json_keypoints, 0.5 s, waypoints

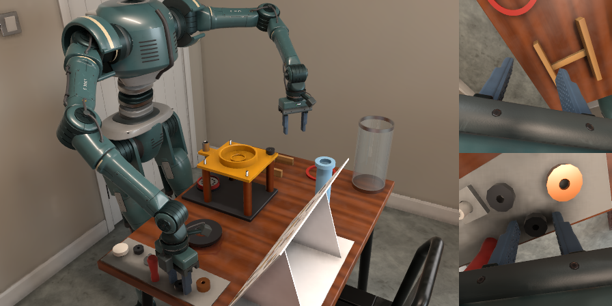R 483 -435 23, 0 0 -100, 98 -21 0, 45. L 469 280 152, 0 1 -100, -66 -75 -1, 58. Base. Camera 1029 -1023 818, -48 74 -47, 85 53 -4
{"right": {"points": [482.6, -434.9, 143.5, 451.1, -428.0, 23.4, 514.4, -441.4, 23.5]}, "left": {"points": [469.1, 278.8, 271.7, 443.3, 250.2, 151.5, 495.3, 308.8, 151.9]}, "base": [0.0, 0.0, 0.000]}

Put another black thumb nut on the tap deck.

{"right": {"points": [482.6, -435.1, 143.4, 465.3, -431.2, 23.4, 500.3, -438.6, 23.4]}, "left": {"points": [469.1, 278.6, 271.8, 443.3, 250.0, 151.6, 495.2, 308.6, 152.0]}, "base": [-0.1, 0.0, 0.000]}
